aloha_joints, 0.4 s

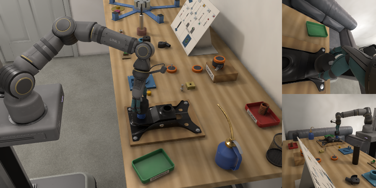R joints -43 62 -71 80 33 82 101, 512 -49 122, 13 16 -98, -57 -79 -21, 59, tips 11 4 104, 21 75 105, 5 76 105. Torso joints 570. Base. Camera 396 -820 817, 11 76 -64, 99 -15 -1
[-0.747, 1.075, -1.247, 1.395, 0.582, 1.435, 1.767, 0.73, 0.011, 0.004, 0.104, 0.021, 0.075, 0.105, 0.005, 0.076, 0.105, 0.570, 0.000, 0.000, 0.000]

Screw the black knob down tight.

[-0.689, 1.111, -1.245, 1.314, 0.627, 1.549, 1.920, 0.87, 0.013, -0.004, 0.104, 0.021, 0.081, 0.105, 0.005, 0.082, 0.105, 0.571, 0.000, 0.000, 0.000]
